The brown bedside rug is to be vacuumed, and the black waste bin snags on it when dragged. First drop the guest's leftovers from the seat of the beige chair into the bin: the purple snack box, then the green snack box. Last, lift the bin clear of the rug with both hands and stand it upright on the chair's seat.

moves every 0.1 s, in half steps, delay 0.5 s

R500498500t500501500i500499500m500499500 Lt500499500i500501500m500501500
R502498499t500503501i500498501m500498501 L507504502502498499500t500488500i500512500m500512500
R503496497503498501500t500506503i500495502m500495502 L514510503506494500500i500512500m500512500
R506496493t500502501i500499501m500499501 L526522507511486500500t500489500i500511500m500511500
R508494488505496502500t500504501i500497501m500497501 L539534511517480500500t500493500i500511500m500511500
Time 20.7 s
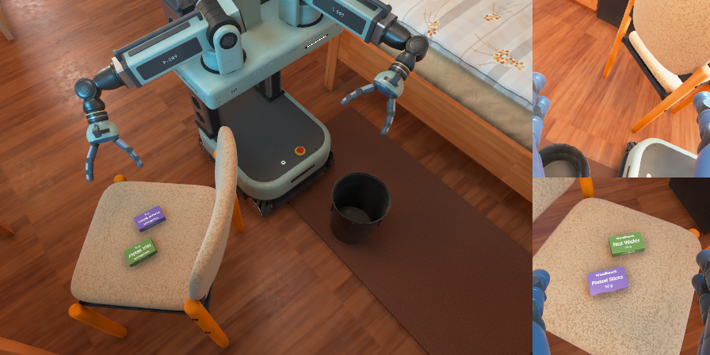C559 R375740408522565427406493466126t500425646i512574647m488574647e384696463 L565724439438544436422472556126t500575645i512426647m488426647e584693495

R510494487507494502500t500506501i500495501m500495501 L551548516523474499500t500494500i500511500m500511500
R513494484510494503500t500507502i500494502m500494502 L559556520527468498500t500495500i500511500m500511500
R513494484510494503500t500505501i500496501m500496501 L564562522530464499500t500494500i500511500m500511500
R515492483510494503500t500493497i500505498m500505498 L565562524529462497500t500493500i500511500m500511500
R515492483510492503500 L565562524529462497500t500492500i500511500m500511500
R515492483510492503500t500492497 L564562526529462497500t500491500i500505500m500505500
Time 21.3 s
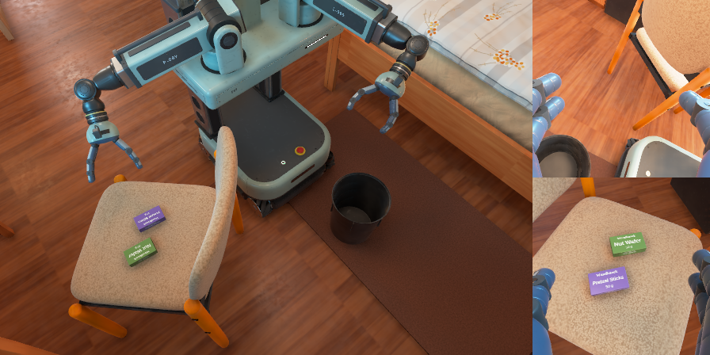C559 R375740407523566428407493464124t500430647i512571648m488571648e384695462 L568727440442548434419469549103t500561646i512441647m488441647e585694496

R514494482510492503500 L562562527529462497500t500491500i500504500m500504500
R514494482510494503500 L560560528528462495500t500491500
R514492482510494503500 L558560529528460495500t500501499i500503499m500503499
R515492483510494503500 L557560531526460494500t500492499i500509499m500509499
R517492483510492503500 L554558533526460494500t500497500i500502500m500502500
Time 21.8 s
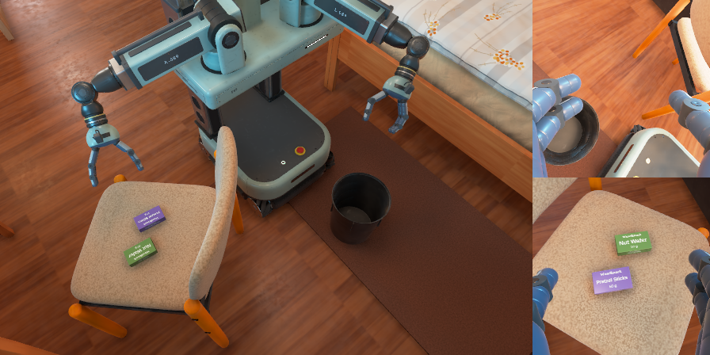C559 R378739404525571434409494459122t500430647i512569648m488569648e385692456 L582741445459562433410462519076t500551646i512458647m488458647e587698501

R515492483510492503500 L552558533525460492500t500489499i500505500m500505500
R515492483508494503500 L547554533523460493500t500501500i500496500m500496500
R513494484508494503500 L544550530521464494500t500502500i500496500m500496500
R512494487507496502500 L536542527517470495500
R509496490507496502500 L530534521515476494500
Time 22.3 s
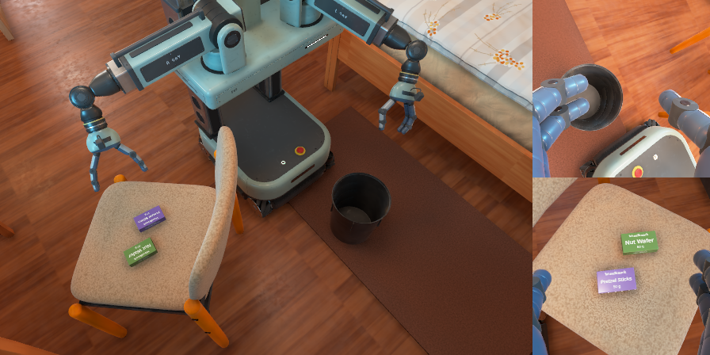C559 R382738400527577442411496454126t500427645i512571647m488571647e386688449 L597756452482578439409464481057t500540645i512466646m488466646e588703503

R508496493 L522524517511482496500
R506496493503498501500 L515518511509486496500
L509510507
hold
hold
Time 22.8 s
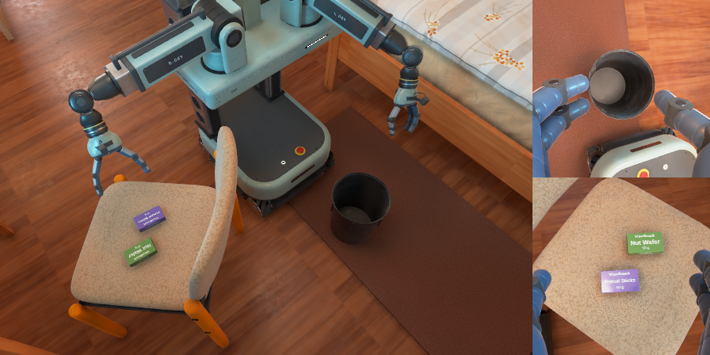C559 R384737397527581448414497450126t500427645i512571647m488571647e388686443 L607768459500587450416473453059t500539645i512463646m488463646e588707503

hold
hold
hold
hold
hold
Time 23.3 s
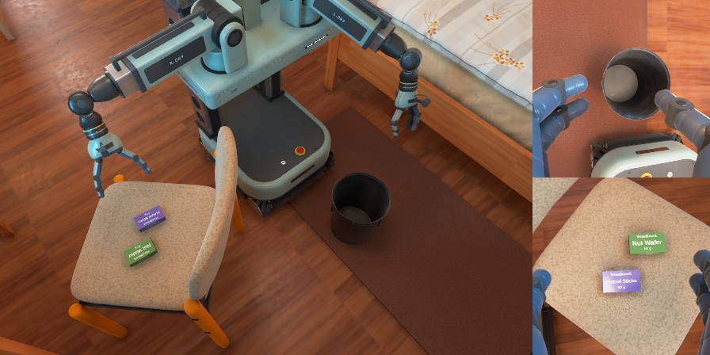C559 R385737396528582450414497449126t500427645i512571647m488571647e388685442 L609771461505589455420477445060t500539645i512462646m488462646e587708503

L500500500
R502504499 L500506500
R502514499e500516500 L502516499e500518500
R502528499e500530500 L502530499e500532500
R500540500e500542500 L502542499e500544500
R500550500e500550500 L500552500e498552501
R501554502e500552500 L500554500e500554500
R501554502e500554500 L500556500e501556502
R500554500e500556500 L501556502e500556500
R502552499e499554498 L501554502e498554501
